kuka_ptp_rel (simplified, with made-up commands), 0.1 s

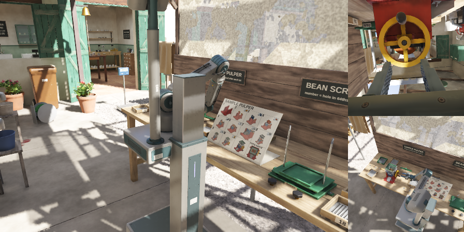R joints 102 58 31 119 90 52 7, 384 -397 145, 98 2 -20, -2 100 0, 45. Torso joints 570. Base. Camera -1040 693 652, 79 -53 -31, -56 -83 0

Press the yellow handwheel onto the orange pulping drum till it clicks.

END
